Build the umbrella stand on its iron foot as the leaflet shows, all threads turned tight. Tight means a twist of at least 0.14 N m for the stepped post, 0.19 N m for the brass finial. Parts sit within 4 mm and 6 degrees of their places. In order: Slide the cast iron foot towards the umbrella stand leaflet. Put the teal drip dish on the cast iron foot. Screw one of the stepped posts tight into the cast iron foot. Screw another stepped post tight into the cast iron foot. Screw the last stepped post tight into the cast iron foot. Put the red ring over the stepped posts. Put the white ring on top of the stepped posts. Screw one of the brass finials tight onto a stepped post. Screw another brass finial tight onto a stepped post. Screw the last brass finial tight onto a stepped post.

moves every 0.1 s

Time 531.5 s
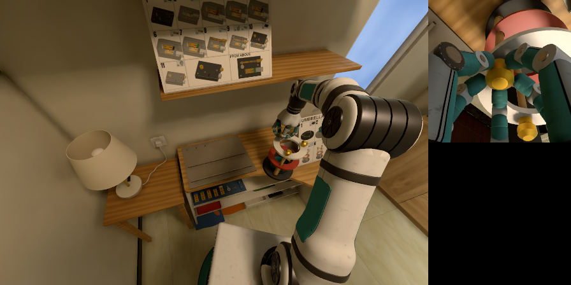C549 R588642393500600500534500406030t500477646i522493646m513518646r487518647l479493646e564543300

R500499499501448500500t500490500i508497500m505507500r494508499l491497500
R501499499500448500500t500494501m504505501r496506500l493498501
R501500499500447500500i503499501l497499501
R501500499500447500500i501500500
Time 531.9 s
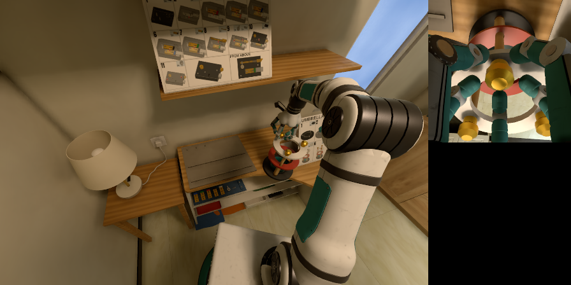C549 R588642393500600500591500459044t500470647i529490647m518524647r482525646l471491647e564543300

R500499498500448500500
R500499498500448500500
R501499499500447500500
R501499499500447500500
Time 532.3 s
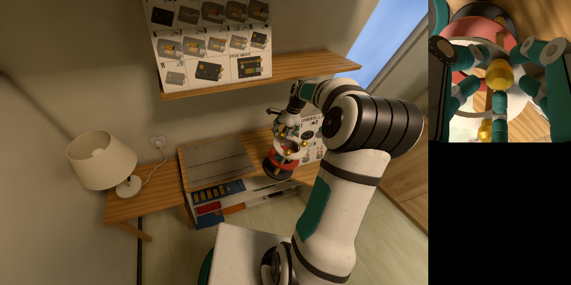C549 R588642393500600500593500536044t500470647i529491646m518524647r482525646l472491647e564543300

R501499499500448500500
R500499499500448500500
R500499499500447500500
R500499499500447500500
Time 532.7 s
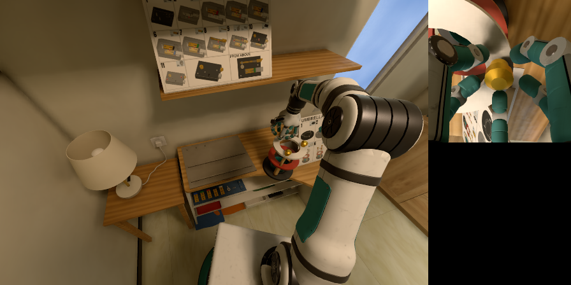C549 R588642393500600500540500592044t500470647i529491646m518524647r482525646l472491647e564543300

R501499498500448500500
R501499498500448500500
R501499499500447500500
R500499499500447500500
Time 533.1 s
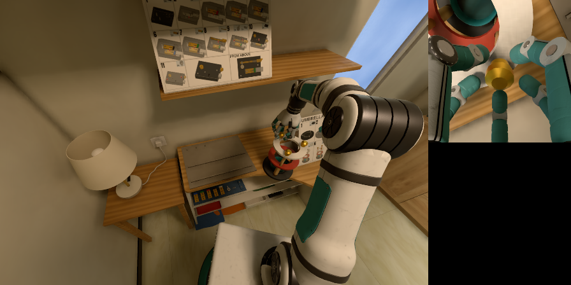C549 R588642393500600500462500593044t500470647i529491646m518524647r482525646l472491647e564543300

R500499499500448500500
R501499499500448500500
R501499499500447500500
R501499499500447500500
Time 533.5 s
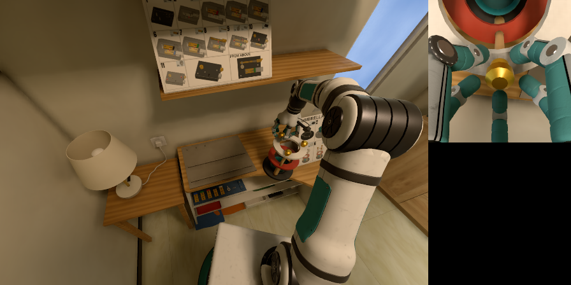C549 R588642393500600500407500538044t500470647i529491646m518524647r482525646l472491647e564543300

R500499499500448500500
R500499498500448500500t500501500m499499500
R500499498501447500500t500504500i497501500m497496500r502497500l504501500
R501499499501447500500t500505500i496501500m496495500l505501500
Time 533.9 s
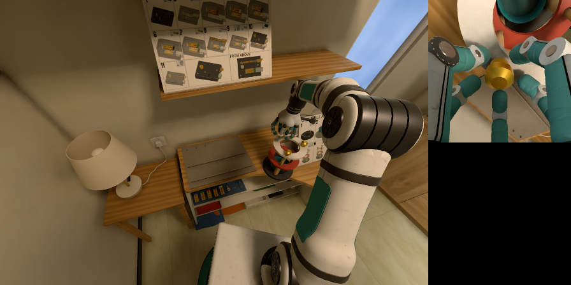C549 R588642393500600500408500460040t500472647i527491646m516522647r483524646l473491647e564543300

R501499499500448500500t500505500i496501500m496495500r502496500l505501500
R501499499500448500500t500505500i496501500m496495500r503496500l505502500
R500499499500457500500t500505500i496502500m496495499r503496500l505502500
R500499498500478500500t500505500i496502500m496495499r503496500l505502500
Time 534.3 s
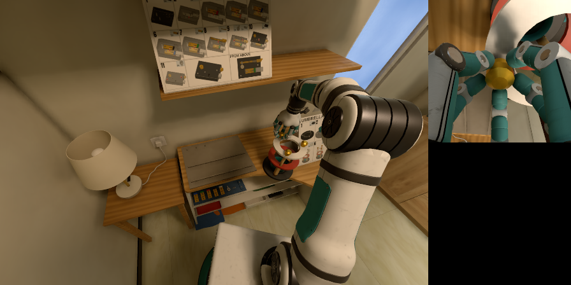C549 R588642393500600500453500412029t500478647i523493647m512518647r486519647l479493647e564543300

Ri495502500m500499499r503496500l505502500
R501499499t500500499i495501500r503496500l501500499
Rt500503499i499500500m499497499r500499500l503501499
R501500499500510500500t500514493i484505491m489483490r510487491l518506490
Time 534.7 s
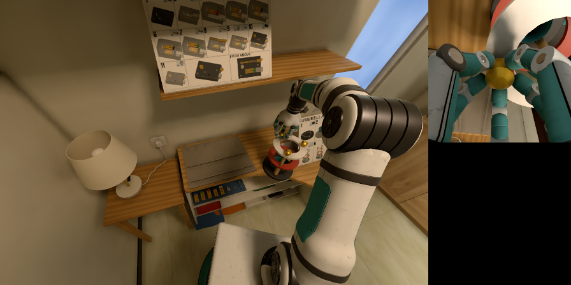C549 R588642393500600500452500412027t500479647i521493647m512518647r487517647l480494647e564543300

R501500499500530500500t500525485i470509478m480472477r518475478l532510477
R500499499500546500500t500532478i462513467m475465465r523467467l541512465
R500499499501552500500t500530479l540511467
R500498498501553500500i463513469m475467466r522468469l539511467
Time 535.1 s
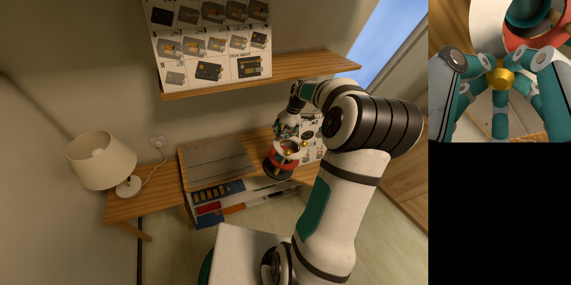C549 R588642393500600500408500461023t500481646i519494646m512516646r489516645l482495646e564543300

R500498498500553500500
R501498499500553500500
R500498499500553500500
R500498499500553500500
